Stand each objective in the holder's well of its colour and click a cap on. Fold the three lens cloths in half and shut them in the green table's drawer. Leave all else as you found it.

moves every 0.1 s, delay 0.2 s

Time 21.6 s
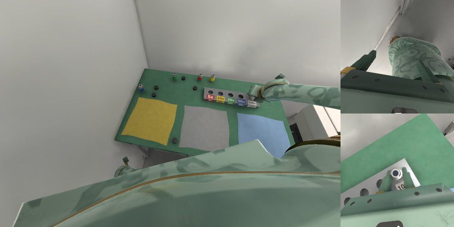C561 R622632351528582551588500452027e631543271 L449698250500600500597500523110e447604188

hold
hold
hold
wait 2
R499500499500500500521
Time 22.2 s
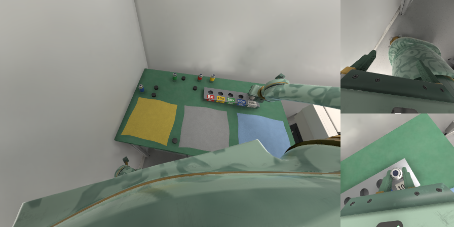C561 R622632350527582550588500452027e631543271 L449698250500600500597500523110e447604188

hold
hold
hold
R500497500
R500492500
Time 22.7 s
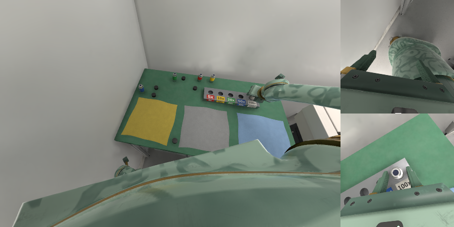C561 R622632350527582550588500452048e631543271 L449698250500600500597500523110e447604188

R500484500
R500472500
R496465500
R488465501500498500500
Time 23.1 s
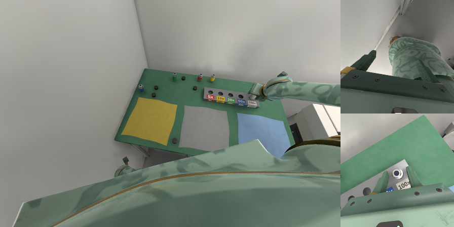C561 R621628350527582550588500452048e632541270 L449698250500600500597500523110e447604188

R476474503500495500500
R461487505500492500500
R451497505500491500500
R447501505500490500500
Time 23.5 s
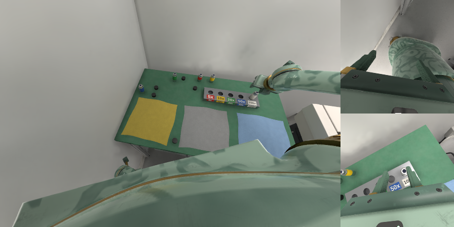C561 R615615351525582552590500456048e633533269 L449698250500600500597500523110e447604188

R447501506500489500500
R447501506500489500500
R446501506500490500500
R446501505500490500500
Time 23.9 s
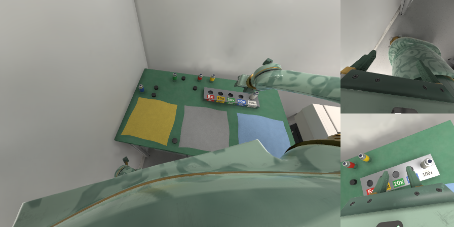C561 R593616354517582555596500470048e630544273 L449698250500600500597500523110e447604188

R446501505500489501500
R446501505500489501500
R446501505500490500500
R446500505500490500500
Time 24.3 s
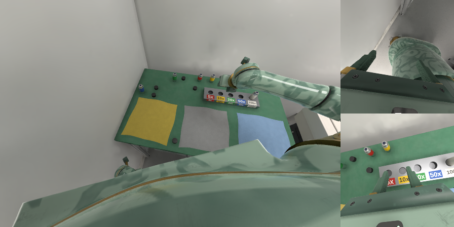C561 R570616356508582557599500485048e623559279 L449698250500600500597500523110e447604188

R447500505500489500500
R447501505500489500500
R447501505500490500500
R447501505501490501500
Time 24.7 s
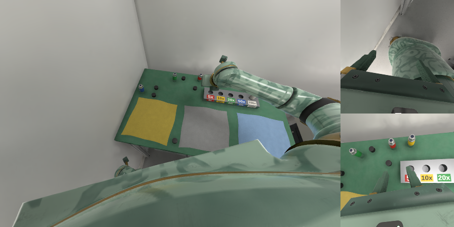C561 R548616359500582557600500501048e611571288 L449698250500600500597500523110e447604188

R446500504501489501500
R447501504500489500500
R447500505500490500500
R447500505500490500500
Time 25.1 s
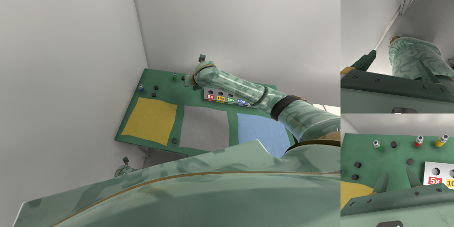C561 R525617361491582557599500516048e596578296 L449698250500600500597500523110e447604188

R446500504500489501500
R447501504500489501500
R447501504500489501500
R447501504500490500500
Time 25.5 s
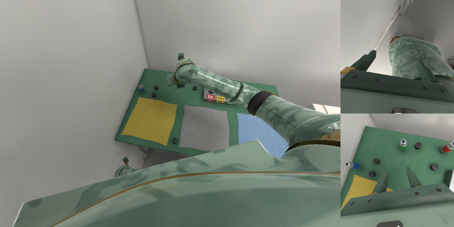C561 R503617363483582554595500531048e580581303 L449698250500600500597500523110e447604188

R447500504500490500500
R447500503500489501500
R448500504500489501500
R448501504501490501500
